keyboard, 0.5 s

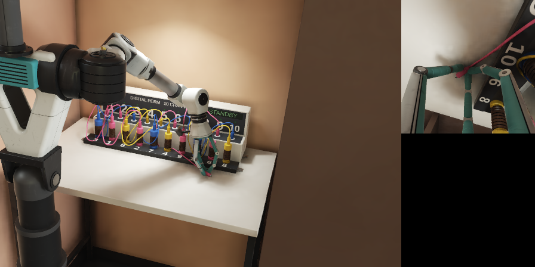R 87 855 1466, 20 97 -16, 51 4 86, 4, tips 0 -17 197, 3 3 196, -5 3 198. Base. Camera 864, 3 43 90, 100 -8 0

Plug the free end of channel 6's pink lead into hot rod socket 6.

> r32 z22 thumb 0 -7 3 index 8 5 6 middle -9 4 6
